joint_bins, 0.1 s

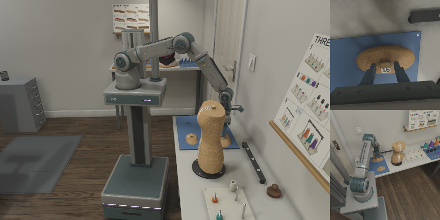R joints -72 66 3 78 -4 37 -22, 233 575 43, 0 0 -100, 99 13 0, 44. Torso joints 600. Base. Camera 1455 407 740, -90 -12 -42, -12 99 -2

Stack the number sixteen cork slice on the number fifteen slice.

128 129 128 127 128 127 128 102 128 128 128 128
